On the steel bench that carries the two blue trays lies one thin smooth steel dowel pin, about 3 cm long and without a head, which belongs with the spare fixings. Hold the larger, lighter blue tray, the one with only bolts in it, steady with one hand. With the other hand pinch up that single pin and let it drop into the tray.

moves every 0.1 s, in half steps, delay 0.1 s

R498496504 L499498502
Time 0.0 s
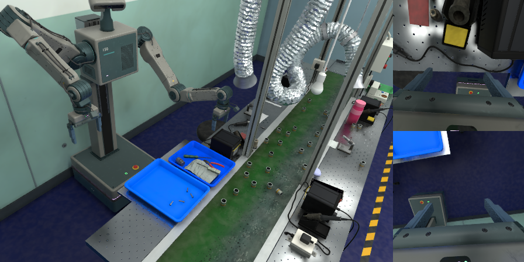C536 R398694499500600500435500424110e331592539 L555743601500600500435500424110e491722656

E510502
E535506
E566511
R501498503 E590514
E593515
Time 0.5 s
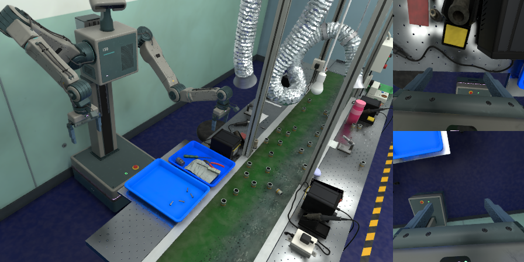C536 R398694499500600500435500424110e331592539 L555743601500600500435500424110e491721655

E574512
hold
hold
hold
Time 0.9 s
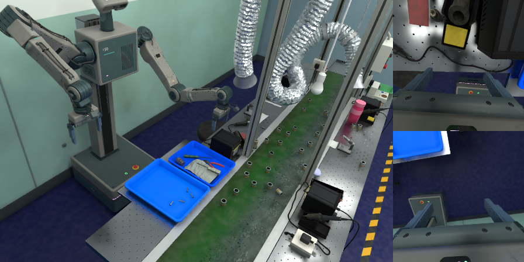C536 R398694499500600500435500424110e331592539 L555743601500600500435500424110e491721655

hold
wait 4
R497494500499500498500
R496490495498500497500
R495486486497500492500
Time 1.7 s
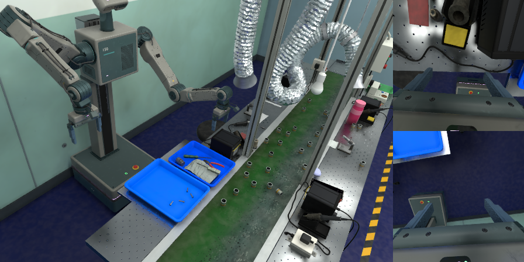C536 R398694499500600500435500424110e331592539 L555743601500600500435500424110e491721655

R495480479494500489500
R493476470495500486500
R491472464493502483500
R488468457493502480500
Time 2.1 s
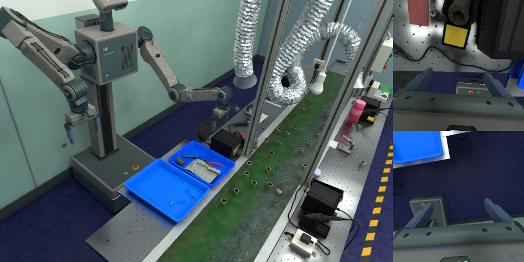C536 R397692495505600498435502424110e326594539 L555743601500600500435500424110e491721655

R484464452491502477500
R480462445490502473500
R479462441489502471500
R477464438487502469500
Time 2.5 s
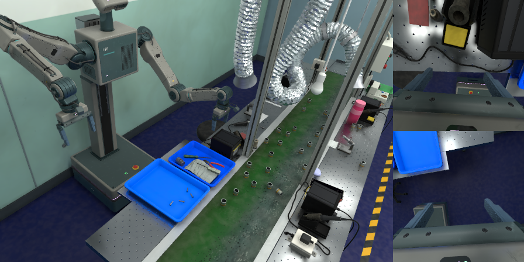C536 R395687488516599494435506424110e314601539 L555743601500600500435500424110e491721655

R474464435486502468500
R474468435485504466500
R475470432487504465500
R476476431486504463500
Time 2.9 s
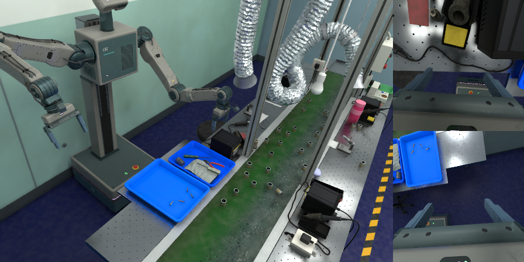C536 R391682477533593487436512424110e299616538 L555743601500600500435500424110e491721656

R479482431486504463500
R485490432486504463500
R491496434486504463500
R499502438487504462500e498648484
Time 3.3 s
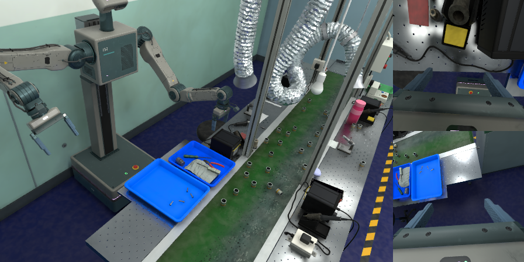C536 R387678463554581478438521424110e290637537 L555743601500600500435500424110e491721656

R509508441488504464500e513656483
R517518443492504466500e530656480
R526528444495504469500
R532544446498506474500
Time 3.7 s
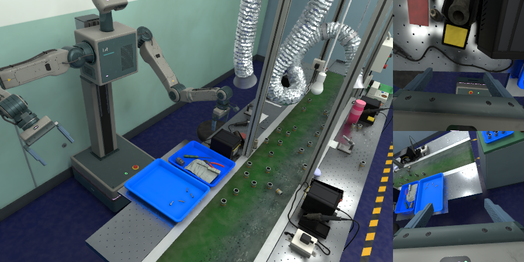C536 R388679454568568473441528424110e291662534 L555743601500600500435500424110e491722655

R538558447503506478500
R544574452510506483500
R554588458516504488500
R565600470521502495500
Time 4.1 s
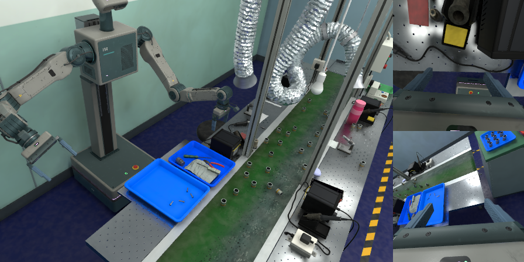C536 R393687444577557471444537426110e303685530 L555743601500600500435500424110e491721656

R577606483525500497500
R588606498527496500500
R598602512528494501500
R607594523527490503500
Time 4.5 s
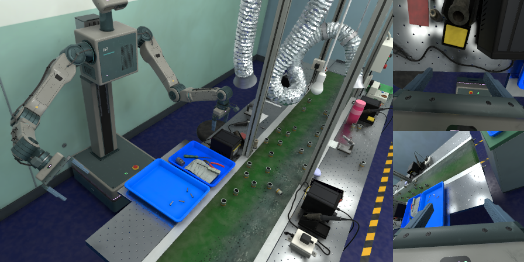C536 R406707438579558479446550432110e324700528 L555743601500600500435500424110e491721656

R612584534525488504500
R611572543524486505500
R608560549522484506500
R604550553519484506500
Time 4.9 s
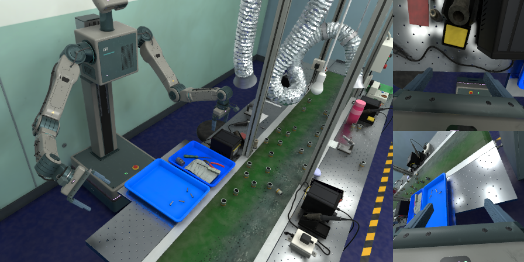C536 R424722442579561493449559437110e345708527 L555743601500600500435500424110e491721656

R596540553516484505500
R587530550514486505500
R573522545514488505500
R560514541511490504500
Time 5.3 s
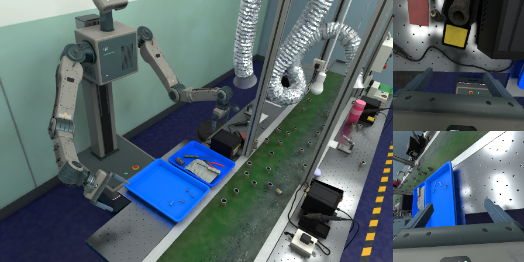C536 R439730450577563506452564439110e361709528 L555743601500600500435500424110e491721656

R545510534508492504500
R531504525504494502500
R516502515
hold
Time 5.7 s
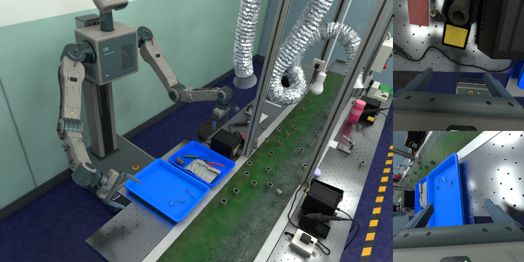C536 R450733456575565515454566440110e369709529 L555743601500600500435500424110e491721656

R501496504
hold
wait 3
R499492506
hold
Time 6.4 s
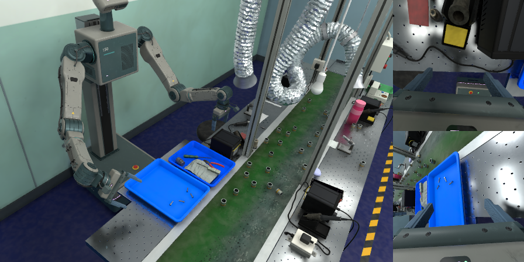C536 R451733457575565516455566440110e369709529 L555743601500600500435500424110e491721656

hold
hold
hold
R508508504500500500460 L506498508496500495460
R518520507500500500460 L515500517494498489460
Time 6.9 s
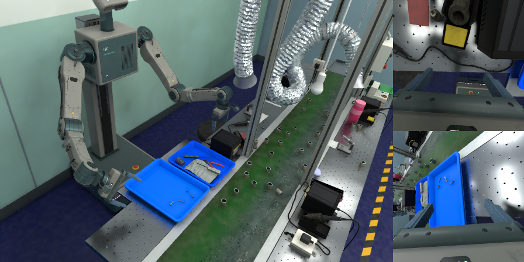C536 R451733457575565515455566440110e369709529 L555743601500600500435500424110e491721656

R527532510500500500460 L527504530493496480460
R534536512 L538508539490496473500
R535540511500500500460 L550510548488494467500
R538540512500500500460 L556508553486494461500
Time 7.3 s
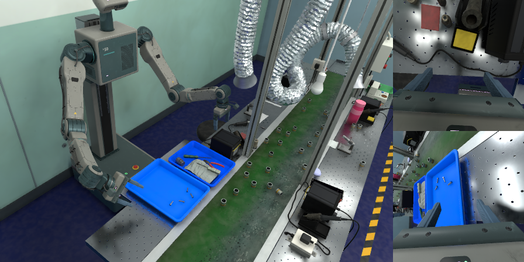C536 R455738458575565516455567441076e372710530 L559743604509599497436503423110e490725660

R538538512500500500461 L564506557485494459500
R538538512 L573504558484494457500
R538534512 L588502562482492461460
R536530511 L601498563480492463460
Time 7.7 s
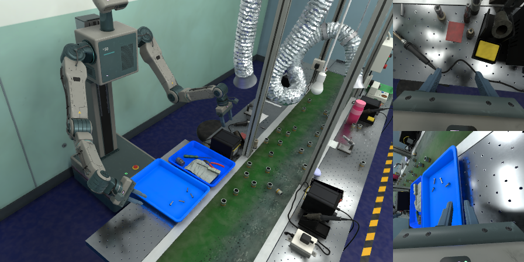C536 R462746460575564516455567441023e378709531 L571745614535593488442512420062e488733671

R533526511 L614496560481490467467
R529522509 L621494553483490473500
R525520507 L625494542483490480500
R523518508500500500484 L629494530482492486500
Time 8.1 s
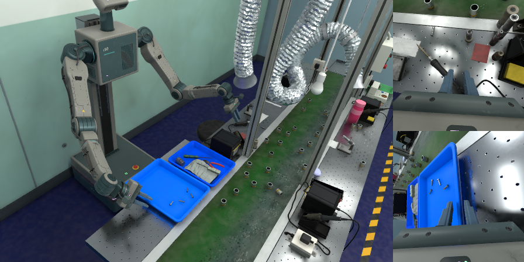C536 R468751461575565516455567440023e384707532 L590745624552583481448513415021e493734683

R516512505 L631496520481492491500
L630498511482492496500
L624498503483492497500
L613500499486494498500
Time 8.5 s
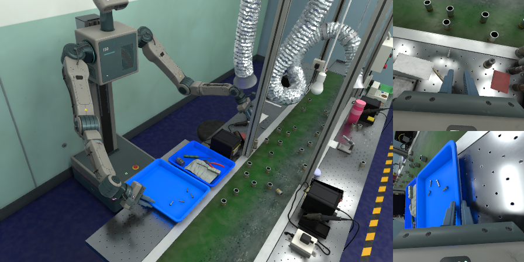C536 R471753461575564516455567441011e387704532 L609745627556579476452507412021e504725686

L589500496489496498500
L565500497492496499500
R498498504 L535498497
hold
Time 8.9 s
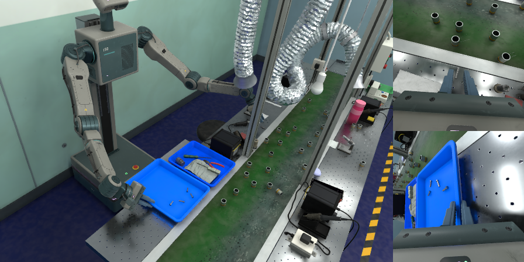C536 R471753461575564516455567441011e387704532 L626746627558577472455501411021e513712682

L502496499498500501500
hold
hold
hold
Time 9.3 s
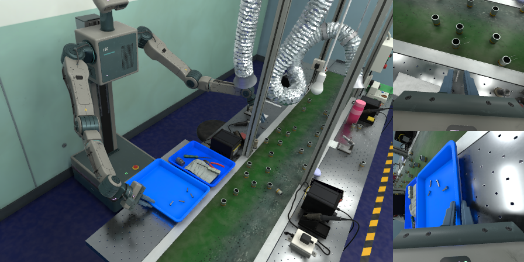C536 R471753461575564516455567441011e387704532 L628746626558577471456500410021e515709681

L498508501
L498518501500502500500
L502534499
L504542499502504499500
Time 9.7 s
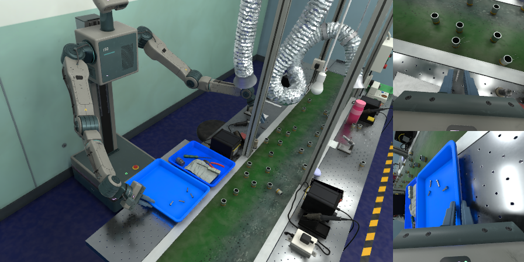C536 R471753461575564516455567441011e387704532 L628747626557577471456500410021e515709680

L504542499
L504534499
L503526498500502500500
L503520498
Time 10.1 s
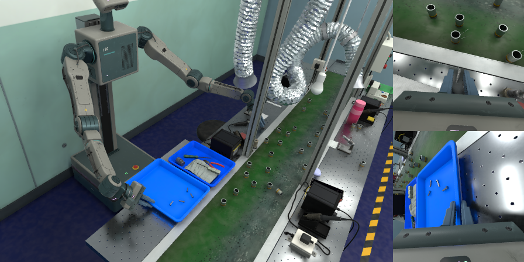C536 R471753461575564516455567441011e387705532 L630755625557577471454500411021e515707679

L500514500500502500500
L498504501
hold
L497498502500500500479
hold
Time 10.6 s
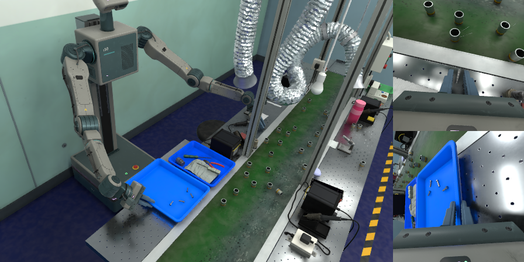C536 R471753461575564516455567441011e387704532 L630757625557577470453500412021e516705678

hold
hold
hold
hold
hold
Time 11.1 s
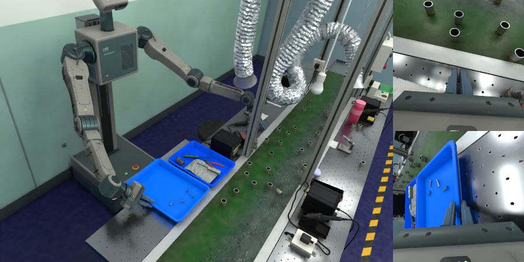C536 R471753461575564516455567441011e387704532 L630757625557577470453500412007e516705678

hold
L495482504
L490466503
L480446497498502497500
L469438485494506495500
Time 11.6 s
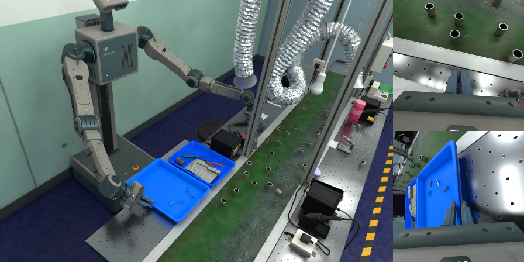C536 R471753461575564516455567441011e387705532 L630755625557577470453500412007e515706678

L453438460488512491500
L439444433482516486500
L425448409478522484500
L418448399476524481500
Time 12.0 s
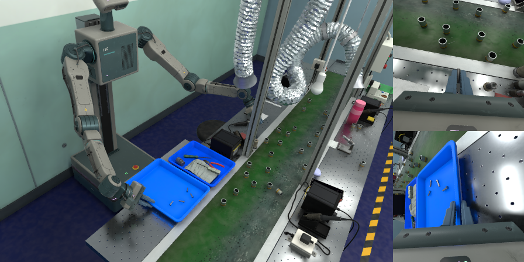C536 R471753461575564516455567441011e387704532 L622745618559571461447497415007e511715682

L412446394476526481500
L410448395477526482500
L410450395479528485500
L409450396479528488500
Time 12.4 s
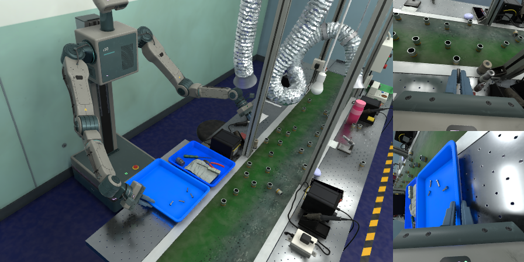C536 R471753461575564516455567441011e387704532 L607736600559558444435493424007e502725680

L407452397482528493500
L404454397484530495500
L404458397489530498500
L403462398490532500500
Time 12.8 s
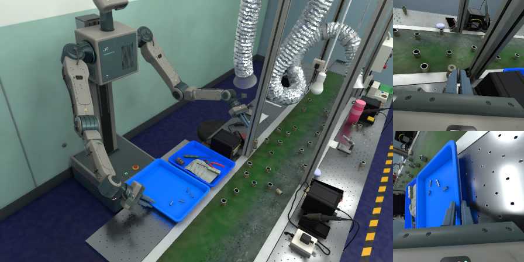C536 R471753461575564516455567441011e387704532 L592729583551549429423489437007e495729674

L401466399492532503500
L398470399495534506500
L397476400496534508500
L395480401499534508500
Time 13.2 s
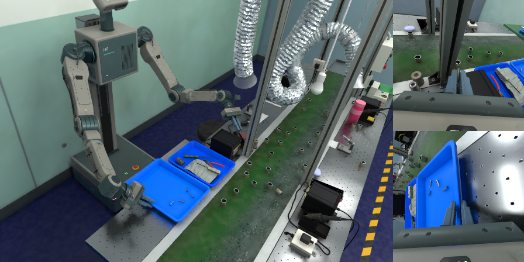C536 R471753461575564516455567441011e387705532 L577724567538547420414486451007e490729665

L393486402500534510500
L390492405501534512500
L388500406501536512500
L386504410503536510500
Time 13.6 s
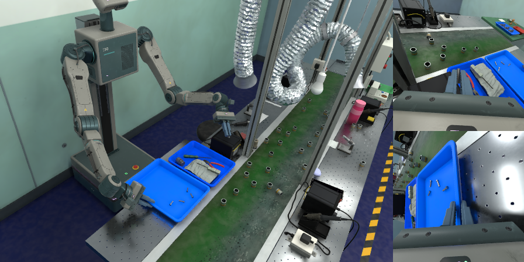C536 R471753461575564516455567441011e387705532 L557722548516548414406480471007e485725654

L386510413504534512500
L384512417504534512500
L384518419504534512500
L382524423505534511500
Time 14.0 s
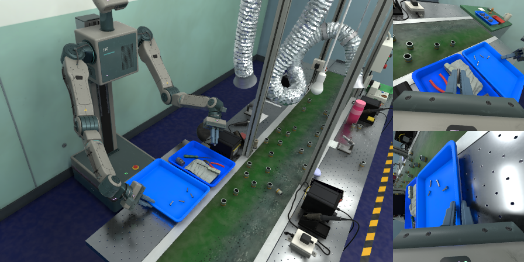C536 R471753461575564516455567441011e387705532 L538724533496551414404474490007e480721644

L381528426507532512500
L379532430507532512500
L378536436508532511500
L379542443507530510500
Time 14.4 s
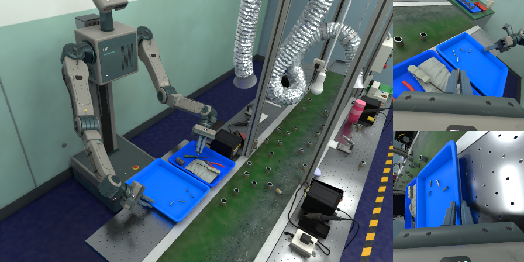C536 R471753461575564516455567441011e387705532 L520728522478552418405468505007e475715636

L379546447507528510500
L383552452507526510500
L394550461508524507500
L411548471508520507500
